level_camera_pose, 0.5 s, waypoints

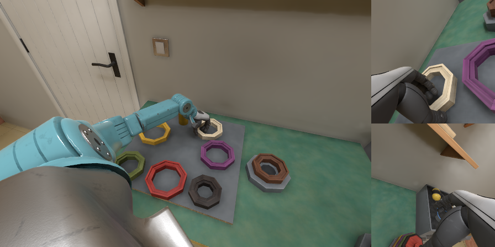R 444 97 136, 0 100 0, 80 0 60, 96, tips 15 -12 123, 21 106 124, 4 106 125. L 74 571 595, 0 100 0, -78 0 -63, 37, tips 15 -20 125, 21 -73 126, 4 -72 125. Base. Camera 618, 0 66 75, 100 0 0
R611524284500600500580500560096t500500500i500500500m500500500 L519643399500600500422500437037t500500500i500500500m500500500 B500500500

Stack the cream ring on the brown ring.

L519646399500600500422500437035t501497500i500502500m500501500
